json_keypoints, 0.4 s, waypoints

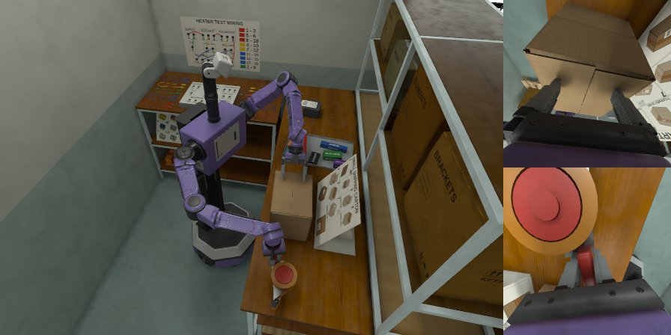R 647 -329 78, 10 2 -99, -74 -67 -9, 26. L 521 21 221, 24 -44 -86, 88 48 0, 94. Base. Camera 927 -859 1276, -42 56 -72, 81 59 -1
{"right": {"points": [635.3, -330.7, 196.9, 664.5, -313.1, 79.5, 630.3, -343.9, 75.5]}, "left": {"points": [491.5, 74.0, 324.3, 570.7, 48.8, 220.7, 471.1, -6.3, 220.5]}, "base": [0.0, 0.0, 0.000]}

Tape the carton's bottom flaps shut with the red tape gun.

{"right": {"points": [651.1, -339.9, 231.4, 677.8, -315.4, 116.6, 659.6, -323.0, 112.5]}, "left": {"points": [494.2, 72.3, 314.4, 573.5, 48.5, 210.5, 473.9, -6.9, 209.7]}, "base": [-0.1, 0.0, 0.001]}
